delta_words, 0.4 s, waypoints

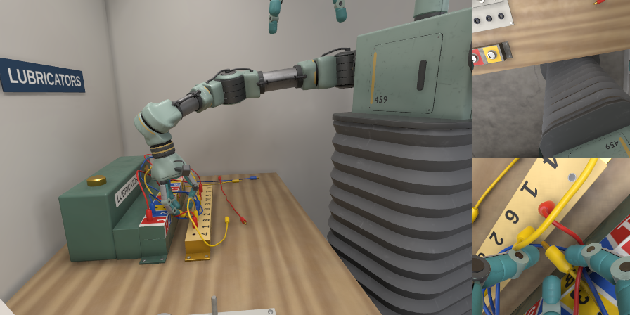R -160 296 686, 19 98 5, -96 20 -20, 27, tips 0 -21 146, 19 12 147, -18 11 146. L 116 -134 557, 0 100 0, -40 0 91, 142, tips 0 82 147, 71 -41 147, -71 -41 147. Base. Camera 384, -1 23 97, 100 3 0

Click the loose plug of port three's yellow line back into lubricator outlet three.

R down 3 near 1 tipleft 1 open 3t500500500i502502501m500502500 L near 1 B500500500
